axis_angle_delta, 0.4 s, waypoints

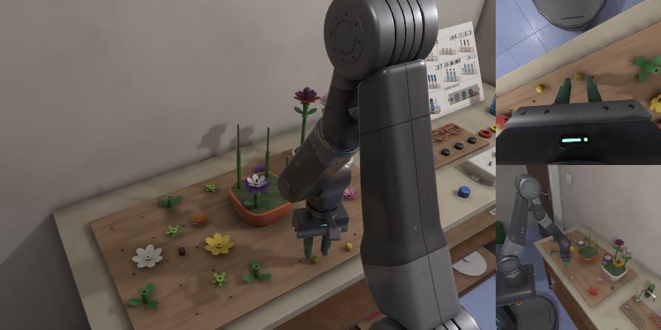R 406 27 56, 0 0 -100, 0 100 0, 28. Base. Camera -200 301 794, 78 -15 -60, -19 -98 0

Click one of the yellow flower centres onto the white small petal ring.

position: 0.1 -0.1 -2.0; rotation: 1.00 0.04 -0.01 0.5; gripper: 1.7
base: 0.0 0.0 0.0
